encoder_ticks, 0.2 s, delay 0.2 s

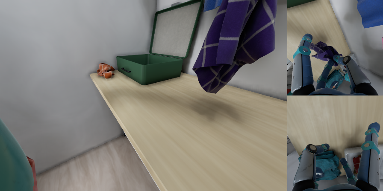R joints 106 69 -95 111 -71 78 -52, 432 -251 992, 0 0 -100, 34 -94 0, 44, tips 0 -29 123, 93 0 111, 0 29 123, -94 0 110. L joints 121 56 -71 99 -80 83 75, 473 90 1236, 52 -21 -83, 85 7 52, 0, tips 0 3 123, 75 0 122, 0 -10 122, -82 0 119. Torso joints 404. Base. Head 40 28. Camera 147 58 1024, 68 57 -47, 64 -77 0
3254,2838,964,3309,1240,2933,1461,44,0,-29,123,93,0,111,0,29,123,-94,0,110,3428,2683,1238,3177,1139,2991,2900,0,0,3,123,75,0,122,0,-10,122,-82,0,119,404,0,0,2048,2501,2366

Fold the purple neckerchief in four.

3254,2838,964,3309,1240,2933,1461,44,0,-29,123,96,0,108,0,29,123,-97,0,108,3428,2684,1239,3177,1139,2991,2900,0,0,-23,100,75,0,122,0,26,90,-84,0,118,404,0,0,2048,2263,2217
